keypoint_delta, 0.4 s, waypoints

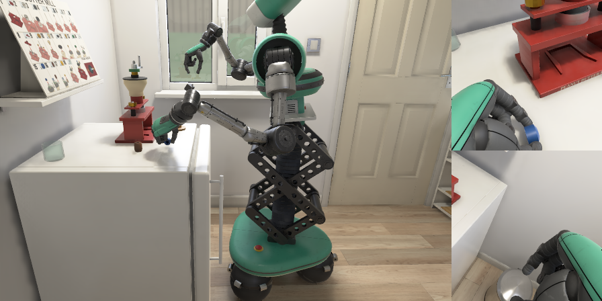R -157 148 1517, 0 99 -15, -100 0 -4, 17, tips 15 24 124, 15 70 125, 7 43 74, -10 41 66, -21 39 60. L -203 341 1020, 2 87 50, 100 0 -4, 9, tips 15 -30 125, 15 -64 125, 7 -44 67, -10 -42 60, -22 -41 54. Base. Camera 1219, 1 35 94, 100 -2 0

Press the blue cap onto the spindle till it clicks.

R500500500495500500504500500t500500500i499500500m500500500r500500500l500500500 L500510500490500500509500499t500494499i500505499m500500500r500500500l501501501 B500500500
